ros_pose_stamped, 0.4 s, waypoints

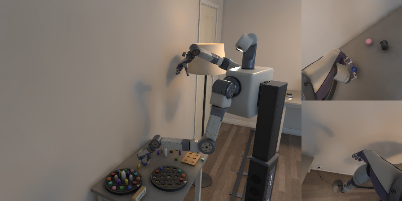R 606 -54 572, 0 0 -100, 100 0 0, 96, tips 15 -12 123, 21 106 124, 4 106 125, -13 107 122, -28 104 102. L 490 464 24, 0 -1 -100, -90 -43 0, 9, tips 15 -30 124, 16 -63 125, 7 -45 63, -10 -43 56, -22 -42 51. Camera -528 1269 886, 72 -62 -30, -66 -75 -2
right_pose: {position: {x: 0.6057, y: -0.0545, z: 0.5717}, orientation: {x: -0.707, y: -0.707, z: 0.000, w: 0.000}}
right_gripper: {position: 0.0960}
right_thumb: {thumb_x: 0.0150, thumb_y: -0.0120, thumb_z: 0.1231}
right_index: {index_x: 0.0211, index_y: 0.1056, index_z: 0.1242}
right_middle: {middle_x: 0.0040, middle_y: 0.1063, middle_z: 0.1253}
right_ring: {ring_x: -0.0125, ring_y: 0.1067, ring_z: 0.1216}
right_little: {little_x: -0.0281, little_y: 0.1044, little_z: 0.1022}
left_pose: {position: {x: 0.4900, y: 0.4641, z: 0.0241}, orientation: {x: 0.846, y: -0.534, z: 0.001, w: 0.003}}
left_gripper: {position: 0.0089}
left_thumb: {thumb_x: 0.0153, thumb_y: -0.0302, thumb_z: 0.1240}
left_index: {index_x: 0.0160, index_y: -0.0628, index_z: 0.1249}
left_middle: {middle_x: 0.0065, middle_y: -0.0453, middle_z: 0.0626}
left_ring: {ring_x: -0.0100, ring_y: -0.0431, ring_z: 0.0558}
left_little: {little_x: -0.0219, little_y: -0.0421, little_z: 0.0507}

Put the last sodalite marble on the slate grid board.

right_pose: {position: {x: 0.6054, y: -0.0539, z: 0.5721}, orientation: {x: -0.708, y: -0.707, z: 0.000, w: 0.000}}
left_pose: {position: {x: 0.4382, y: 0.4642, z: 0.0664}, orientation: {x: 0.800, y: -0.600, z: 0.001, w: 0.002}}
left_gripper: {position: 0.0000}
left_thumb: {thumb_x: 0.0164, thumb_y: -0.0406, thumb_z: 0.1210}
left_index: {index_x: 0.0170, index_y: -0.0524, index_z: 0.1220}
left_middle: {middle_x: 0.0065, middle_y: -0.0446, middle_z: 0.0632}
left_ring: {ring_x: -0.0103, ring_y: -0.0425, ring_z: 0.0560}
left_little: {little_x: -0.0216, little_y: -0.0421, little_z: 0.0506}
